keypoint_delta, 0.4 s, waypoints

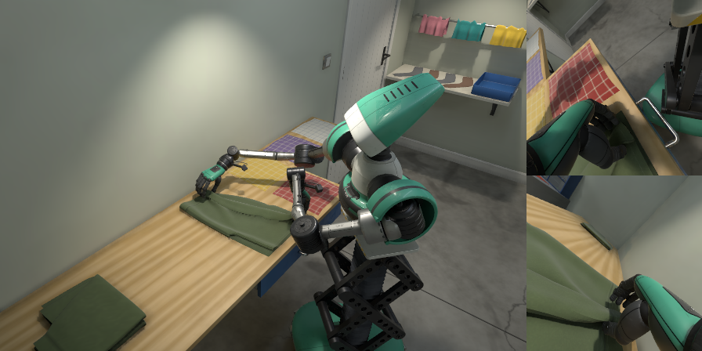R -241 1028 1380, -31 91 -26, -59 -40 -70, 37, tips 15 20 124, 20 73 126, 4 73 126, -13 74 123, -29 76 110. L 160 1030 1239, -23 93 -29, -54 -37 -75, 38, tips 15 -21 125, 21 -74 126, 3 -73 125, -13 -75 123, -29 -75 110. Base. Camera 1924, 1 56 83, 100 -1 0

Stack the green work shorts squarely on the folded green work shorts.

R487488483552501568534534546t500496500i501506499m500505499r500503500l501504499 L488489486532529538548500559t500505500i500496499m501495500r500497500l502494499 B500500500
